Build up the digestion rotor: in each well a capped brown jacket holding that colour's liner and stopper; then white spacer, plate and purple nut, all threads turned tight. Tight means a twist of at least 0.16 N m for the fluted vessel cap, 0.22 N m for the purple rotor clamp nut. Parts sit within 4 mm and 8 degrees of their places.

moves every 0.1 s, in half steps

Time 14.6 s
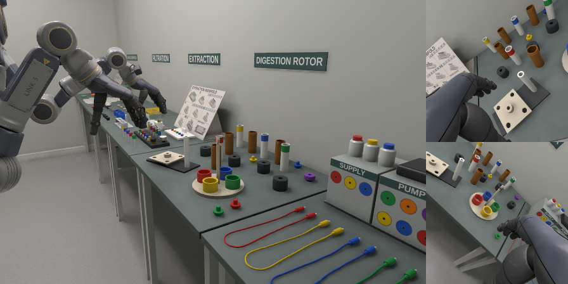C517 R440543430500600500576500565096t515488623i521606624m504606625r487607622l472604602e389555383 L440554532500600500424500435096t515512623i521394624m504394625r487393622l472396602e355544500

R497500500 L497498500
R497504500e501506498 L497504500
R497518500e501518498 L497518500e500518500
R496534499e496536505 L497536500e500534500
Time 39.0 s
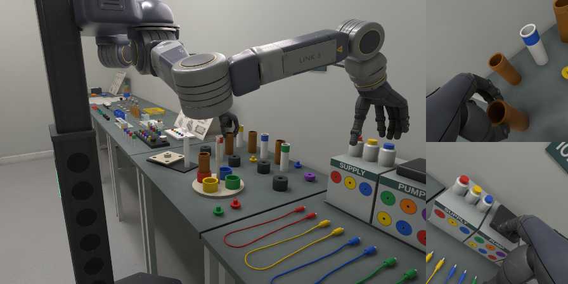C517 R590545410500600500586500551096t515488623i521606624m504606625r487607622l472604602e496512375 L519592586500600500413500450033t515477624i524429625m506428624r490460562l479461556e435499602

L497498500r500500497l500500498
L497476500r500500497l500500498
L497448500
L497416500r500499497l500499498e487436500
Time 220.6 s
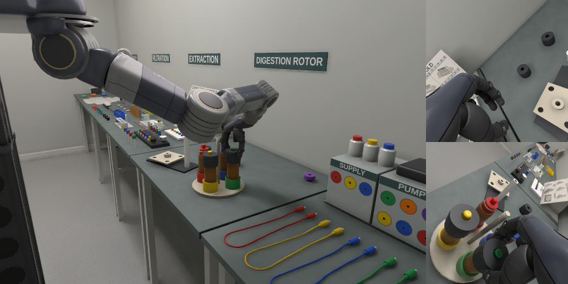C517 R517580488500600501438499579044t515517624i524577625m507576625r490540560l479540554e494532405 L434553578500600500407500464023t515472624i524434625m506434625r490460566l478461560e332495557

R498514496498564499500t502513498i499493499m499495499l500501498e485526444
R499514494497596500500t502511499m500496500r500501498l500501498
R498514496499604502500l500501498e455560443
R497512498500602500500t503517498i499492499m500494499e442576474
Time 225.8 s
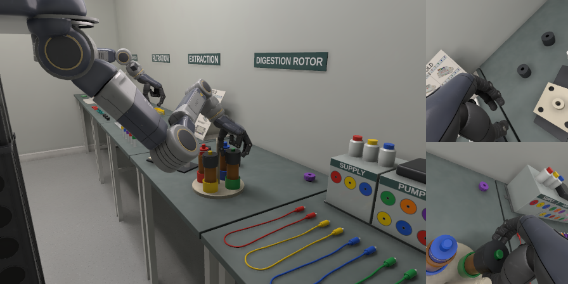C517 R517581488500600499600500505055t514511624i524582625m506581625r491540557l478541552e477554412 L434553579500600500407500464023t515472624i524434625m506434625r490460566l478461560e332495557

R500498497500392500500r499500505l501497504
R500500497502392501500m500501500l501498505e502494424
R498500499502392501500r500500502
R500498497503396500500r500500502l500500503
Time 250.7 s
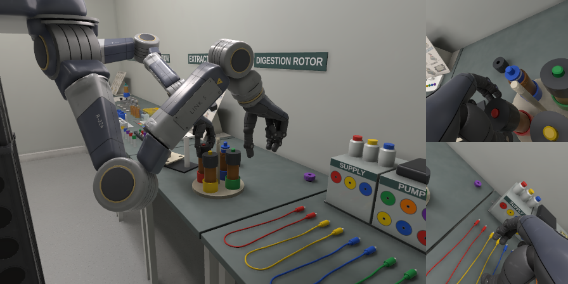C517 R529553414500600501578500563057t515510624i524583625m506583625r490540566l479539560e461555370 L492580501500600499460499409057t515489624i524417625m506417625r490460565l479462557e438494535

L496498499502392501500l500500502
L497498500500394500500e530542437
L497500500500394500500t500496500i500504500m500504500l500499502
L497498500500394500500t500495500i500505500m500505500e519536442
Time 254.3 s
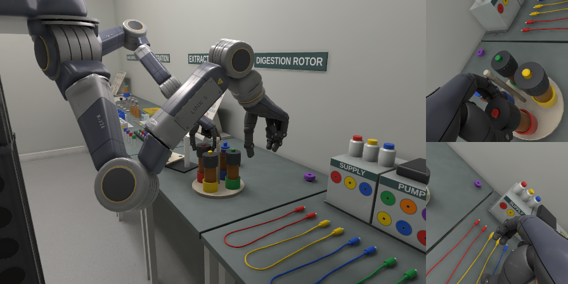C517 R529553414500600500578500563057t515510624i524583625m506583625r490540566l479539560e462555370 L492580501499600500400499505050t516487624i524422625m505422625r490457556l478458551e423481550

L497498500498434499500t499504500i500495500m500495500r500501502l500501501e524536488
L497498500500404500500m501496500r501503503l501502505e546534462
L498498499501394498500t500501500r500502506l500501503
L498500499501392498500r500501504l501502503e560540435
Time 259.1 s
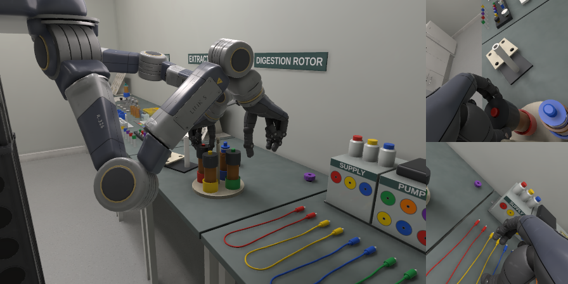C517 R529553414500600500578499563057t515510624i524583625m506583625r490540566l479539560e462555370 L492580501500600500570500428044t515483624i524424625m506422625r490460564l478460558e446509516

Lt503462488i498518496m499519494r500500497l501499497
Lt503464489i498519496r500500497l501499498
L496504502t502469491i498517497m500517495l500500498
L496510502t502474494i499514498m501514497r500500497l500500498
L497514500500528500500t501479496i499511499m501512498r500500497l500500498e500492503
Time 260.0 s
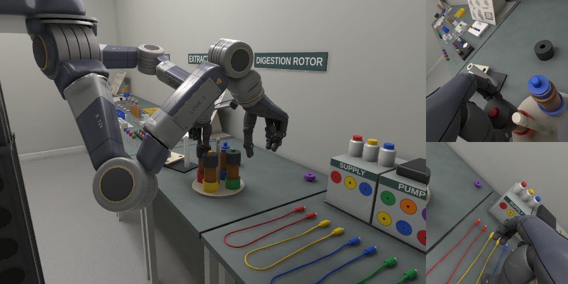C517 R529553414500600501578499563057t515510624i524583625m506583625r490540566l479539560e461555370 L492581501500600500513500401045t515484624i524424625m506423625r490459557l478459552e443502524

Re504502498 L496512502499608502500t501479496i499509499m500510498r500498499e473466559
L496510502500608500500t501475495i499511499m500511498e466464562
Re499494502 L496508502500608500500t501473494i499511498m500512497e458464566
L494508501500608500500t501474495e451470568
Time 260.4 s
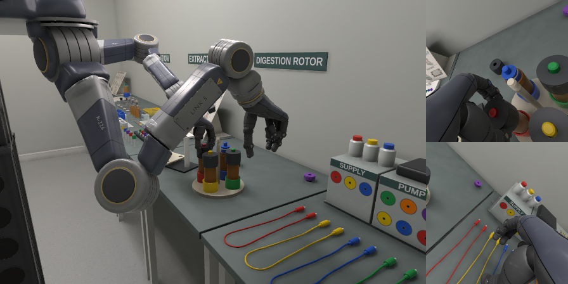C517 R529553414500600501578500563057t515510624i524583625m506583625r490540566l479539560e462556369 L492581501500600500438500422044t515483624i524425625m506424625r490457556l478459551e436494538

L496510502500610500500t501476495i499510498m500511498e446468565
L495508504500610500500m500510498e444468558
L495508504502608501500t501479496i499508499m500509498e450462543
L495504504500580500500t500490499i500504500m500504499e467464523
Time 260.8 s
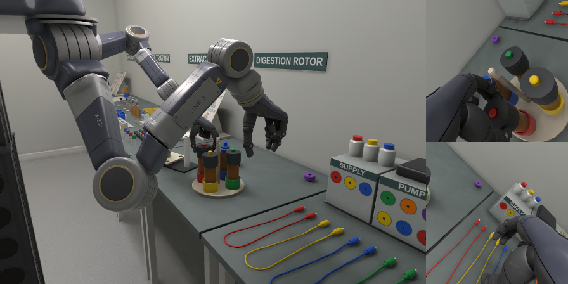C517 R529553414500600501578499563057t515510624i524583625m506583625r490540566l479539560e462555370 L492581500499600500400499491044t515484624i524425625m506424625r490457556l478459551e425485549

L496496505500538500500t499500500i500501500m500501500
L498496503t499502500i500499500m500499500
Lt499503500i500498500m500498500
L496498502498472499500t500503500i500496500m500496500
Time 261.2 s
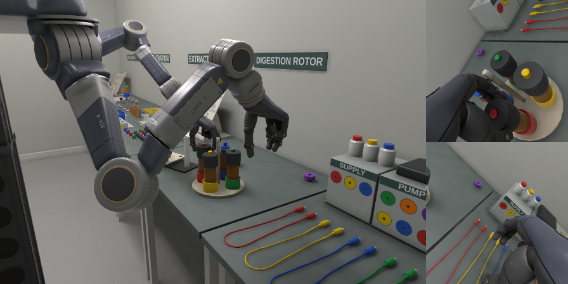C517 R529553414500600500578500563057t515510624i524583625m506583625r490540566l479539560e462555370 L492581501499600500400499507049t516487624i524423625m506422625r490457556l478459551e423482550

L496498502500428500500t500504500i500494500m500495500r500501502l500501502e524538488
L497498500500402500500t500502500r500503503l501503503e547538461
L500498497501394498500r500502506l500502505
L498498499501392498500r500501504e557540438
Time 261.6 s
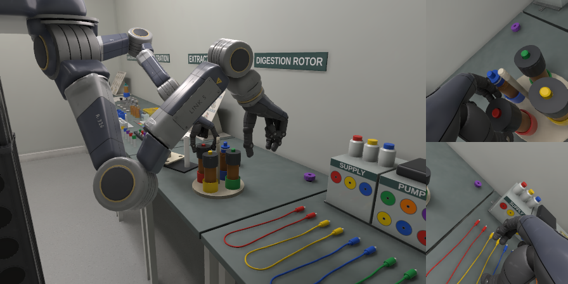C517 R529553414500600500578499563057t515510624i524583625m506583625r490540566l479539560e462555370 L492580501499600499411499455057t515490624i524418625m506417625r490460559l479461554e431490544

L497498500503392500500r500500503l501500503e555538431
Re504500501 L497500500502392501500r500500502l501500502e550538427
L496502499500394500500r500500502
L497498498500394500500r500500502l500500502e534540433
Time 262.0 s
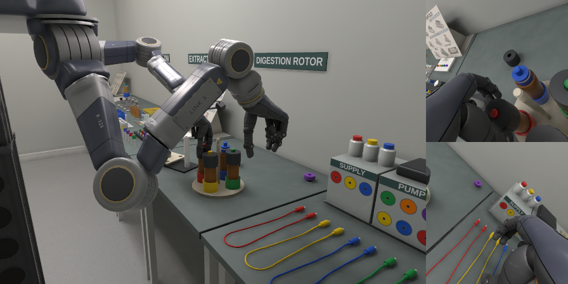C517 R529553414500600501578500563057t515510624i524583625m506583625r490540566l479539560e462555370 L492581501500600499481499402057t515490624i524418625m506417625r490460564l479461558e441499530

L497498500502394501500t500499500i500501500m500501500r500500503
L497500500500394500500t500494500i500505500m500505500r500500502
L497500500500394500500e513536447
L496498502500422500500i500505500m500505500
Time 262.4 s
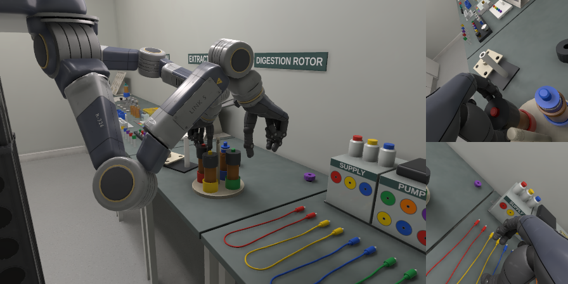C517 R529553414500600500578499563057t515510624i524583625m506583625r490540566l479539560e461555370 L492581501500600500558500418049t515486624i524421625m506421625r490460566l479461559e445507517

L497498500500466500500t500496500i500504500m500504500
L496504502t500492499i499504499
L497512500t502476495i499510498m500510497r500500498l500499498
L499512502500528500500t504463489i498517496m499517494r500500497l501500497
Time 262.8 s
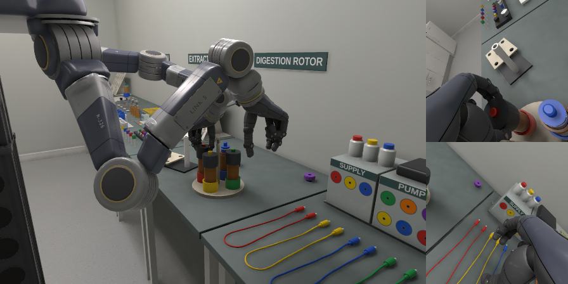C517 R529553414500600500578499563057t515510624i524583625m506583625r490540566l479539560e462555370 L492581501500600500570500428045t515483624i524424625m506423625r490460566l479461559e446509515

L497510500500572500500t504463489i498518497m499518495r500500497l501499497e493482530
L499508502498600499500t502465490i498518496r500500497l501499497e491470546
L498508503500608500500t501469491i499517497m500516496r500500497e482468557
Re502498501 L496508502500610500500t501473493i499514497m500514497r500500497l500500498e478464556
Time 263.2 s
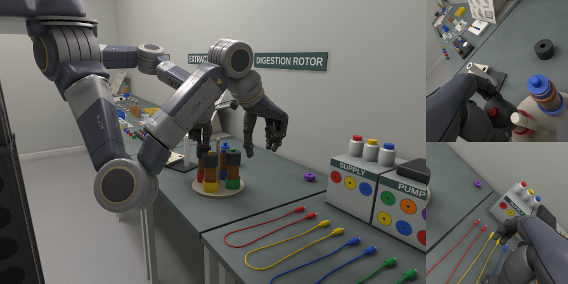C517 R529553414500600501578499562057t515510624i524583625m506583625r490540566l479539560e462556369 L492581501501600500514500401043t516483624i523425625m505423625r490460561l479460555e443503524

L496508502499610502500t500477495i499511498m501511498r500500497l500500498e471460558
L498510503499610502500t500481497i499509499m501509499l500500498e467460560
L496508502500610500500t500483497i499508499m500508498r500499497l500499498e459464564
L494508501500610500500t500485498i500507500m500507499l500499498e450470570
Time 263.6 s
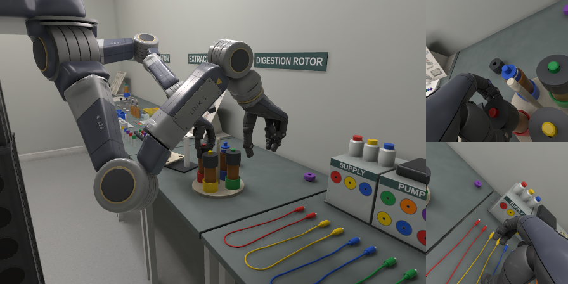C517 R528553414500600501578499563057t515510624i524583625m506583625r490540566l479539560e462556370 L492581501500600499438500422044t515484624i524425625m506423625r490460558l479460552e436493537

L496510502500610500500t500486498i500506499m500506499e447468563
L495508504500610500500t500484498i500507499m500507499r499499499l500499499e445466556
L493508502502610501500e452466544
L495504504500582500500t500492499i499503500m500503499e469466521
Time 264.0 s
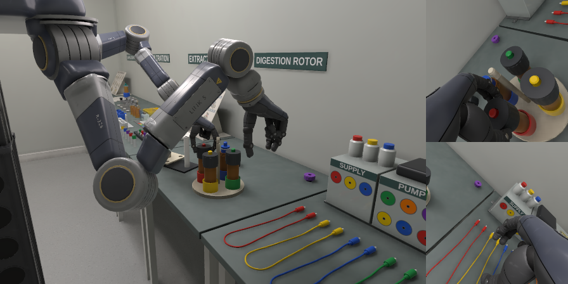C517 R529553414500600501578499563057t515510624i524583625m506583625r490540566l479539560e462555370 L492581500499600500400499491045t515485624i524425625m506424625r490459556l478458551e425485549

L495498504501538498500t500499500i500499500m500499500r501501500l500501500
L496496502t500501500i500498500m500498500
L496496502500502500500t499503500i500497500m500497500
L494498501498474499500t499504500i500497500m500496500
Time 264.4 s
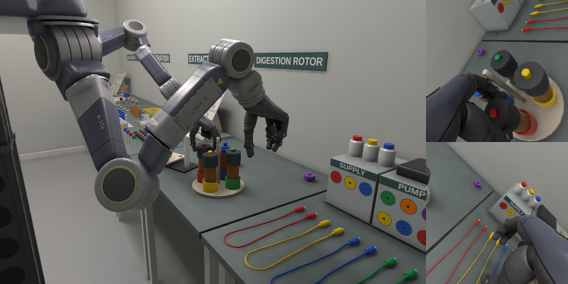C517 R529553414500600500578500563057t515510624i524583625m506583625r490540566l479539560e462556370 L492581501499600500400499507049t516487624i524423625m506421625r491460556l478459551e423482549

L494498501500430500500t499504500i500494500m500496500r500500503l501500501e524536488
L497498500500402500500r500501504l501501505e547536461
L500498500501394498500t500501500r499500507l500501504
L500500497501394498500e557540438
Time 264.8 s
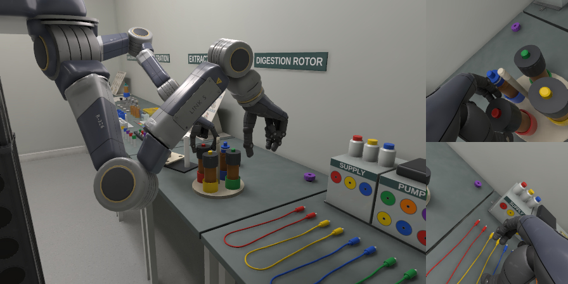C517 R529553414500600500578499563057t515510624i524583625m506583625r490540566l479539560e462556370 L492581501499600499411499455057t515490624i524417625m506418625r491460560l479460554e431490544

L498500499502392501500t500499500r500500502l500500502
L496500499502392501500r500500502e548540431
L494500501502394501500r500500502
L497498500500394500500l500500502e534536433
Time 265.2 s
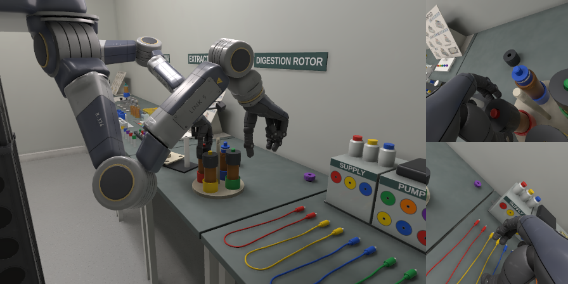C517 R529553414500600501578499562057t515510624i524583625m506583625r490540566l479539560e461555370 L492581501500600499481500402057t515489624i524417625m506418625r490460565l478460557e441498530

L496500499500394500500t500499500i500501500m500501500r500500501l501501503
L498498499500394500500t500495500i500505500m500505500r500500501
L497498500500394500500
L496500502502422501500t500495500i500505500m500505500e509522459
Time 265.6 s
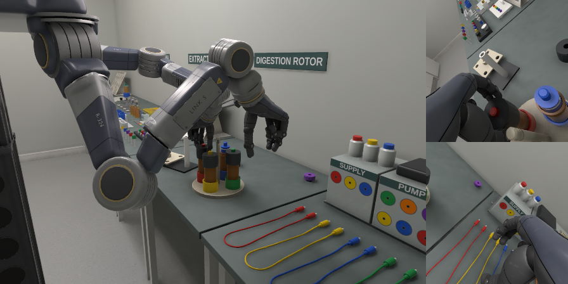C517 R529553414500600501578499563057t515510624i524583625m506583625r490540566l479539560e461555370 L492581501500600499558499419050t515486624i524421625m506421625r490460566l479461559e445507517

L496500502500466500500t500496500i500505500m500499500
Lt500499500i500501500m500501500
Lt502483497i499507499m500508498r500499498l500500499
Lt503468492i498515497m500516496r500500497l500500497
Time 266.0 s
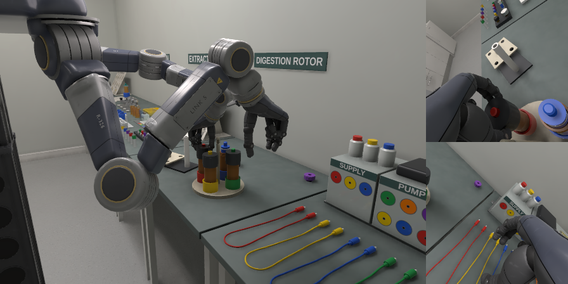C517 R529553414500600500578499563057t515510624i524583625m506583625r490540566l479539560e462555370 L492581501500600499570499428046t515484624i524423625m506422625r490460566l479461559e446508515

L499502502t504461487i498520495m499519494r500500497
L499510502t503465490i498518496m499518495r500500497l501500497
L497512500500528500500t503467490i498518496m500518495r500500497
L496510502500572500500t503472492i498516497m501515496r500500497l501499498
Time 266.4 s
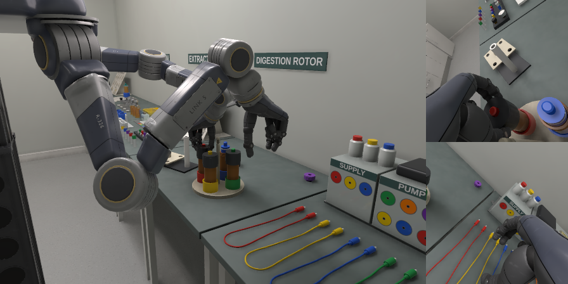C517 R529553414500600501578499563057t515510624i524583625m506583625r490540566l479539560e462555370 L492581501500600500564500423043t515482624i524424625m505423625r490460562l479461556e446508516

L498510503500600500500t502477495i498513498m501513497r500500497l500500498e488472546
L498510503500608500500t502481496i498510498m500510498l500500498e485462549
L497510500500608500500t502483498i499509499m500509499r500499497l500500498e480460553
L497510500499608502500t502485498i499508499m500508499l500499498e474466561
